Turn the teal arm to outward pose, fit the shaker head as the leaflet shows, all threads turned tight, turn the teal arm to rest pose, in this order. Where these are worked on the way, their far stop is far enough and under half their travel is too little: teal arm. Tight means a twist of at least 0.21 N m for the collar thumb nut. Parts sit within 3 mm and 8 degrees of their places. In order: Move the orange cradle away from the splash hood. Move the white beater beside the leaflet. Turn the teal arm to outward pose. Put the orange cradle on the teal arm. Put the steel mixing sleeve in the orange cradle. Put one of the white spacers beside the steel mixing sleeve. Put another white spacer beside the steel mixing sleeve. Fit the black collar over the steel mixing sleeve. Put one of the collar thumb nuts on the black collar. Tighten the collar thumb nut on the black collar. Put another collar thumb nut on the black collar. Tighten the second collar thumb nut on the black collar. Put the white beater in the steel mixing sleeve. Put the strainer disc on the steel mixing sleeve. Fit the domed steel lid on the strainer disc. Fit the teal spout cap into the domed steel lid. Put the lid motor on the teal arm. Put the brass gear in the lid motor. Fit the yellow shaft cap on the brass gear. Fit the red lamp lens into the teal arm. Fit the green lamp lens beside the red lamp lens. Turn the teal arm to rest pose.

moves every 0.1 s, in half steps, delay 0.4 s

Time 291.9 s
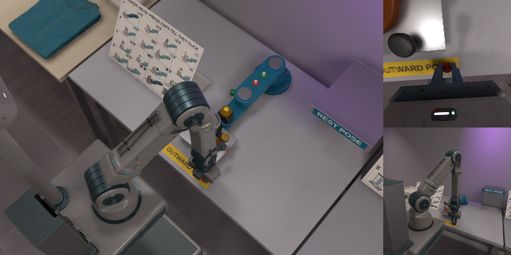C563 R500887398500600500574500433021e489742391

R520398517e426448441
R533406531
R545416541
R554438549
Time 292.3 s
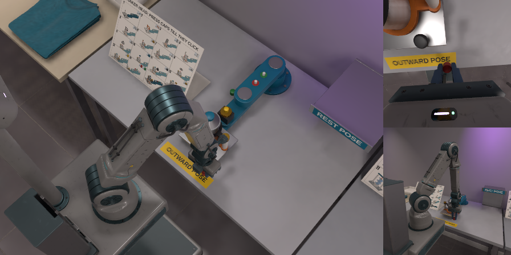C563 R501871398500600500574499433021e479732383

R557458551
R549478546
R542488539
R544490543
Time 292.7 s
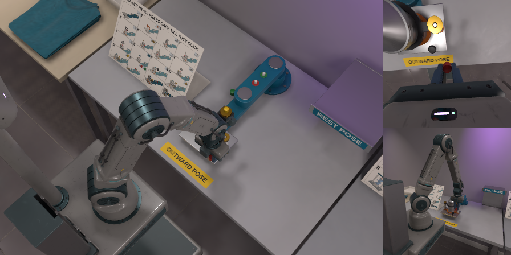C563 R508852405500600499574499433021e465723374

R552488555
R560486570
R565484580
R562484588
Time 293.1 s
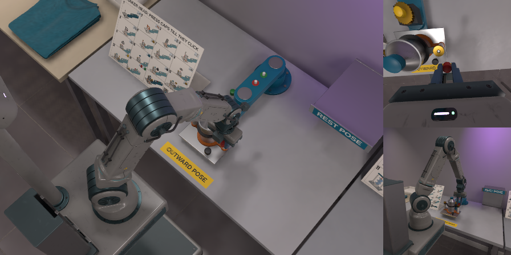C563 R518847415500600499574500433021e469725376

R557484592
R552484593
R548484595
R541484595e535548549
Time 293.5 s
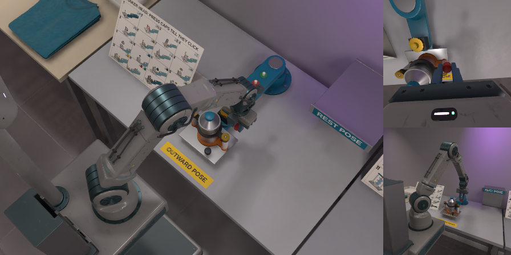C563 R531843431500600499574500433021e478731383

R533486593
R526488578
R518490564
R516492553
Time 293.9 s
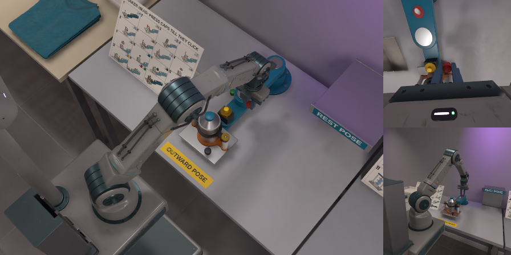C563 R541840451500600499574500433021e486740394

R515496550
R516508560
R516522567
R514538556
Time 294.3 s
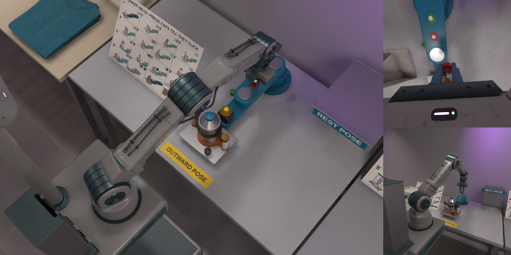C563 R546837467500600500574500433021e491750404

R511548538
R505550522
R501546513
R501538506
